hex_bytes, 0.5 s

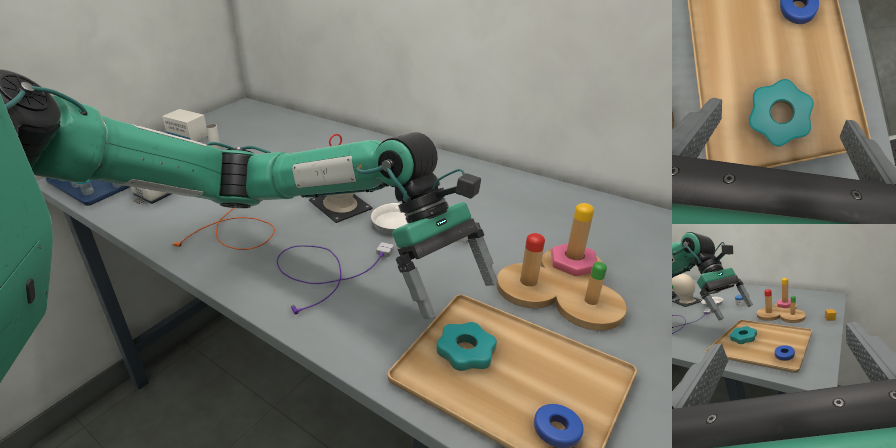R 131 380 160, 38 7 92, 91 -17 -37, 110. L 144 511 590, 32 81 -49, -84 1 -54, 110. Camera 610, -4 54 84, 100 7 0

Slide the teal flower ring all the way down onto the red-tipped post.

8008008018008008000007EA7FF852800800800000
